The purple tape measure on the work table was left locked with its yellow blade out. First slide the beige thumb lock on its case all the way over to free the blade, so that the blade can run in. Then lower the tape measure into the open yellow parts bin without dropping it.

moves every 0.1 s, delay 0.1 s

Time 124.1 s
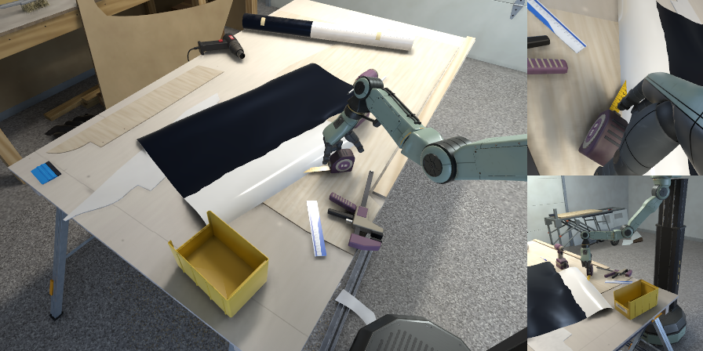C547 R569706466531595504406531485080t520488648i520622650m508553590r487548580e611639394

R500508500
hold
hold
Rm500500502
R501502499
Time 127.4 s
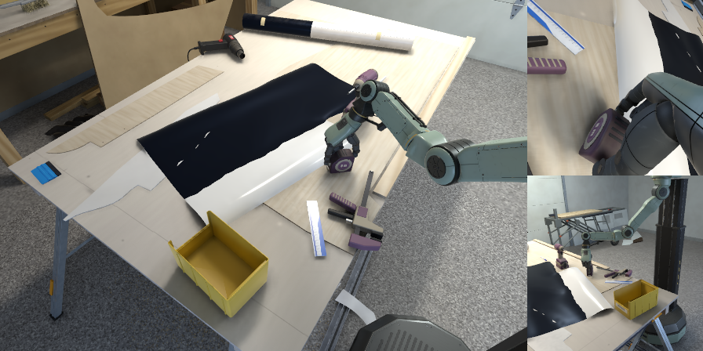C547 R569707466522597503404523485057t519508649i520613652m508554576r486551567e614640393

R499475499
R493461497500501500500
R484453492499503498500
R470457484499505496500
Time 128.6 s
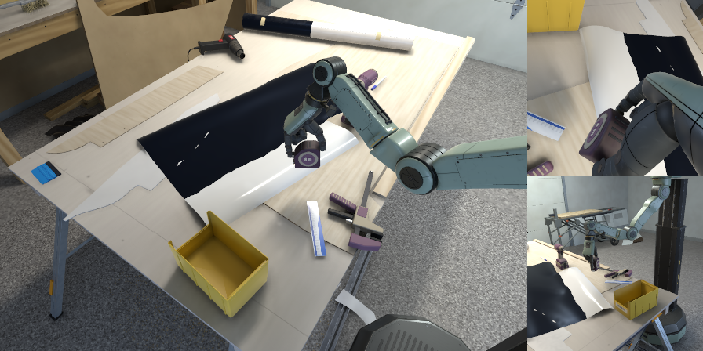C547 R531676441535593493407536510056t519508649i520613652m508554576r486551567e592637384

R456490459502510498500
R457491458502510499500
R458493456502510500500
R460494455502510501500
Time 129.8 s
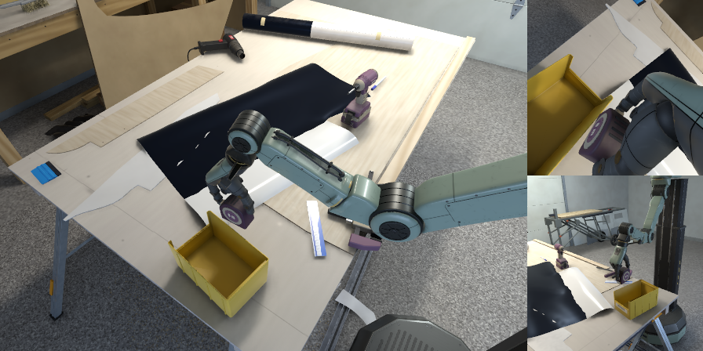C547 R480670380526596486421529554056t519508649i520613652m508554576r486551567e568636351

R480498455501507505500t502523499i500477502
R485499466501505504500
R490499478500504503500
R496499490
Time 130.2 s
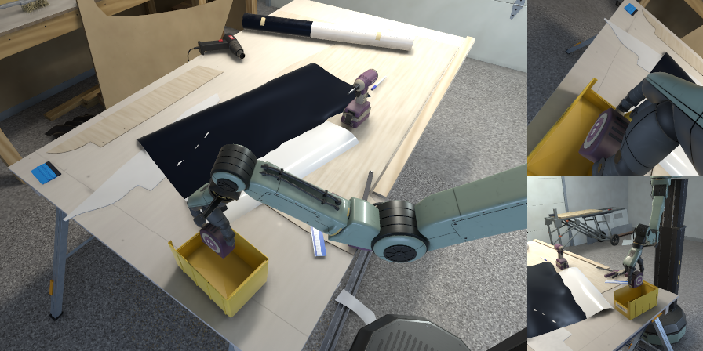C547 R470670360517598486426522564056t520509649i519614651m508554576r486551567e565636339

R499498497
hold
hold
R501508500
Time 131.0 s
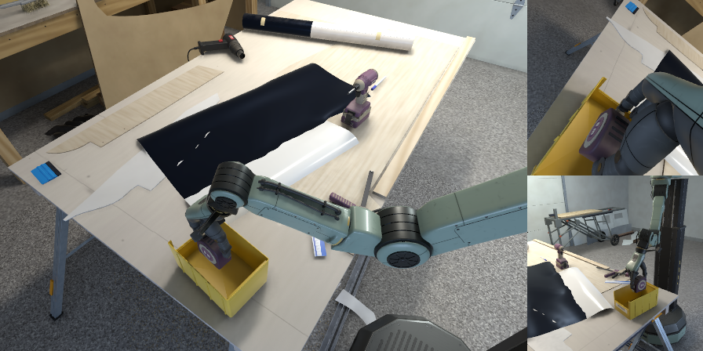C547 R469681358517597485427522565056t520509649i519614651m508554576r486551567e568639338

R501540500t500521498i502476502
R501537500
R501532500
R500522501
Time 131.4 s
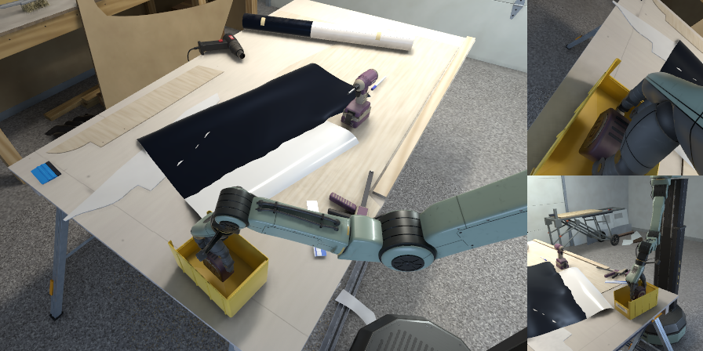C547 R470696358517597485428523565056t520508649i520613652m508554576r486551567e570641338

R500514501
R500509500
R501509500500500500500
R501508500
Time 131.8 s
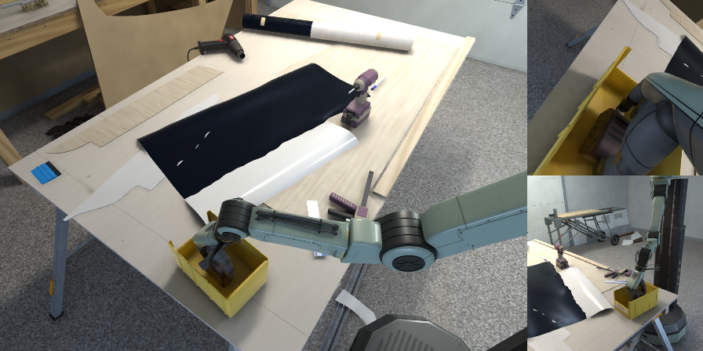C547 R470705358517597485428523565056t520508649i520613652m508554576r486551567e570641338

R500507500
hold
R501502500
hold
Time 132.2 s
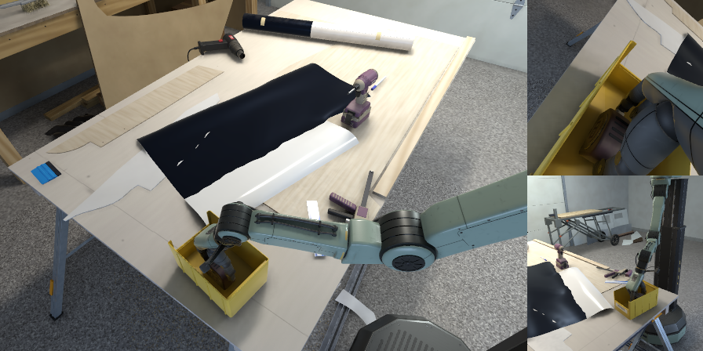C547 R469707358517597485427523565057t519508649i520613652m508554576r486551567e570641338

hold
Rt500512500i500489502
Rt500501500i500501500
R501501500t500499500
hold
R500500500t500499500i500499500
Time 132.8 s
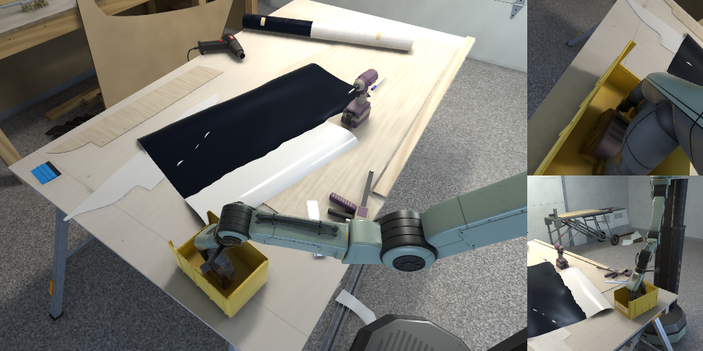C547 R470707358516597485427522565059t519506649i520615651m508554576r486551567e570641338

R500498500t500499500i500501500
R501491500t500495500i500504499m500500501r500500501
R501483500t500488500i500509498m500499506r500498506
R500475500t500485499i500510497m500499507r501497508
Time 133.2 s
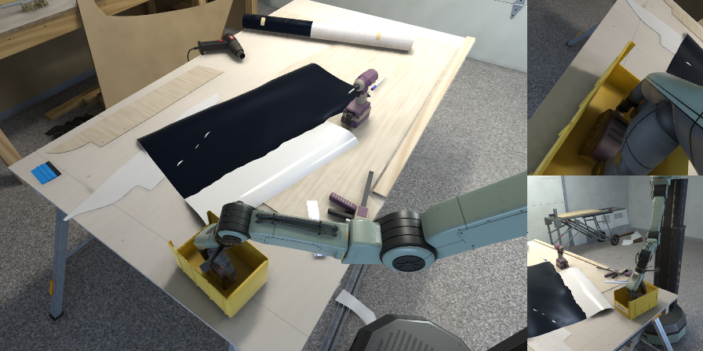C547 R470706358516597485427522565062t519504649i520615651m508554576r486551567e570641338

R500469500t500489499i500506498m500500507r501497508
R500461500i500504499m500500507r501499507
R500454500t500499500m500499506
R500449500i500503499m500499505
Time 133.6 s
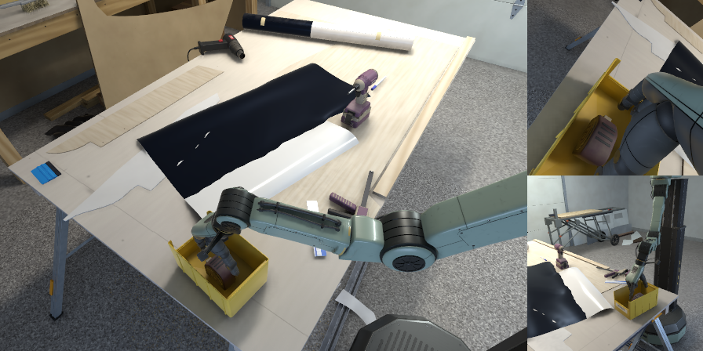C547 R470692358516598485427522565079t519489648i520622649m508553585r487548577e570641338

R500449500500500499500
R499452500
R499455500i500499500r500500501
R500465500
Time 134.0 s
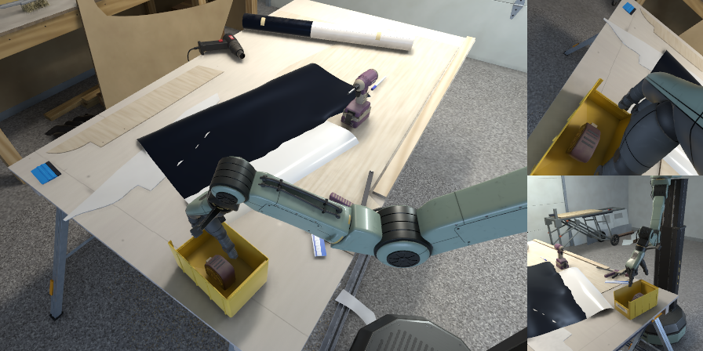C547 R470668358516598485427522565080t519489648i520625648m508552589r487548579e564635339

R500477500i500498500
R500489500
hold
hold
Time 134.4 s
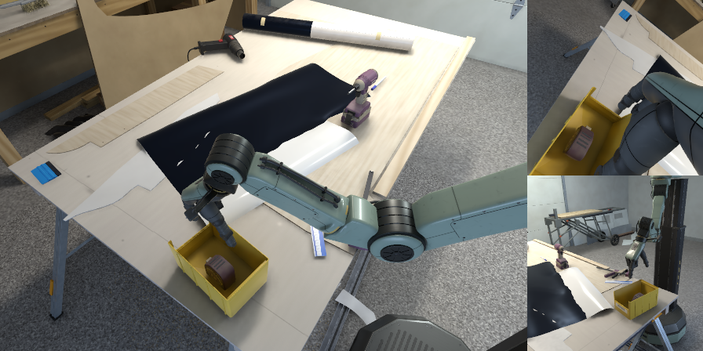C547 R470660358517597485428522565079t519489648i520622649m508552590r487548580e562633339

hold
hold
hold
hold
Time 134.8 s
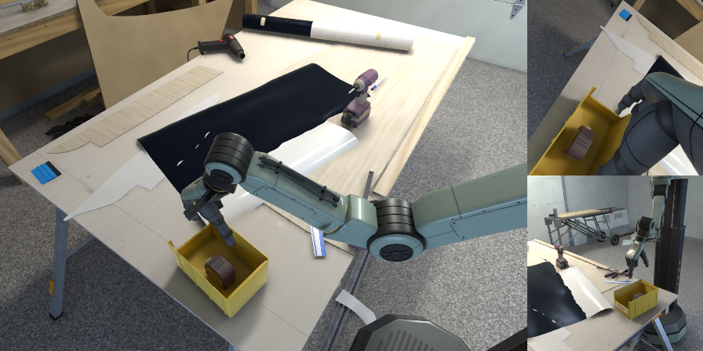C547 R470660358517597485428522565079t519489648i520622649m508552590r487548580e562633339

hold
hold
hold
hold
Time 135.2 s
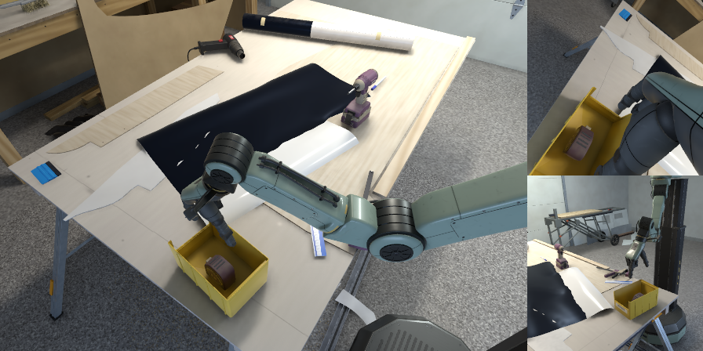C547 R470660358517597485428522565079t519489648i520622649m508552590r487548580e562633339

hold
hold
hold
hold
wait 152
done
